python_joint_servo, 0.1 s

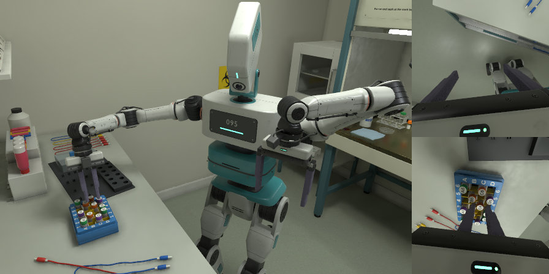R joints 64 61 -54 80 -91 89 -49, 529 -379 105, 13 28 -95, -90 43 0, 28. L joints -15 128 36 119 -50 85 -135, 342 278 279, 0 0 -100, 0 -100 0, 128. Torso joints 337. Base. Camera 1074 496 781, -76 -50 -41, -56 83 2
right.servo_j([1.125, 1.067, -0.947, 1.404, -1.581, 1.551, -0.854])
right.gripper.move(0.028)
left.servo_j([-0.258, 2.241, 0.623, 2.079, -0.875, 1.483, -2.365])
left.gripper.move(0.128)
torso.move(0.337)
base.move(0.000, 0.000, 0.000)

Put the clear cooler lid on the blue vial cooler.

right.servo_j([1.096, 1.179, -0.919, 1.446, -1.546, 1.538, -0.808])
right.gripper.move(0.034)
